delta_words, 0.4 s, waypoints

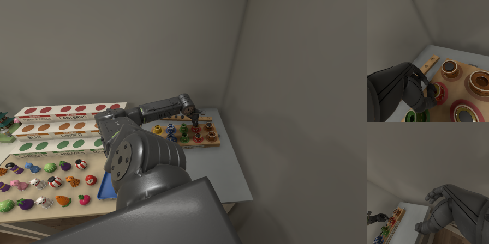R 242 479 5, -42 14 90, 89 25 38, 55, tips 12 6 104, 20 73 106, 6 73 105, -9 34 55, -18 32 50. L 71 552 562, 13 98 -15, -31 -11 -94, 7, tips 15 -24 91, 15 -51 92, 5 -37 53, -8 -36 47, -18 -34 43. Base. Head 69 44. Camera 626, 0 69 72, 100 0 0

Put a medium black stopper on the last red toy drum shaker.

R right 0t500500500i500500500m500499500r500500499l500500500 L left 1 down 13 away 2 tipright 1 close 7t500493497i501508496m500500500r500501500l500500500 B500500500
